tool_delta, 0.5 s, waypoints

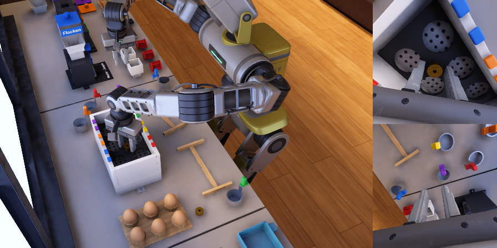R -243 848 1164, -2 100 6, -94 0 -33, 26. L -200 957 840, 0 100 1, -89 -1 45, 36. Base. Camera 1070, 0 71 70, 100 0 0

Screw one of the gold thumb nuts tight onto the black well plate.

R500500500 L500500500500501378500 B500500500
